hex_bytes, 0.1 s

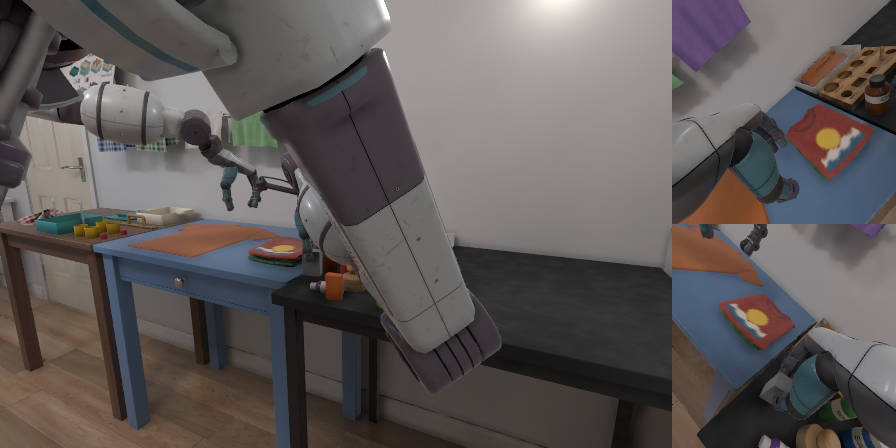R -67 261 889, 1 100 -1, 16 0 99, 25, tips 22 36 153, 30 81 154, 6 80 154. L -289 164 1092, 0 100 0, -68 0 -73, 60, tips 22 -18 153, 30 -98 154, 6 -98 154. Base. Camera 1120, 0 21 98, 100 1 0

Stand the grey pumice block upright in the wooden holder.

7F3809738800800800E9F8008008008008008008008008008008008008008008007DE800800800800800800800800800800800800
